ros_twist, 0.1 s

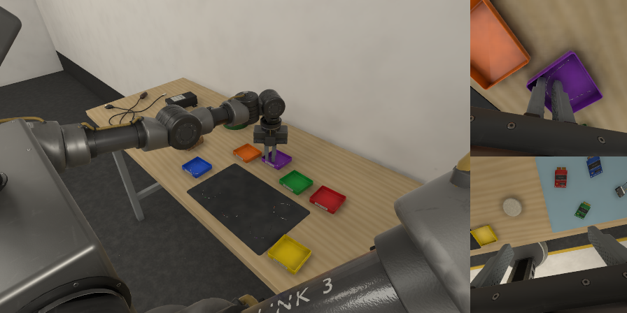R 543 -419 283, 0 0 -100, 0 -100 0, 110. L 736 165 15, 0 0 -100, 66 -75 0, 11. Camera 123 -395 633, 51 63 -59, 75 -66 -6

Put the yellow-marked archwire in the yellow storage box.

right_twist: {linear: {x: 0.000, y: 0.000, z: 0.000}, angular: {x: 0.00, y: 0.00, z: 0.00}}
right_gripper: {position: 0.110}
left_twist: {linear: {x: 0.001, y: -0.002, z: -0.013}, angular: {x: 0.00, y: 0.00, z: 0.00}}
left_gripper: {position: 0.011}
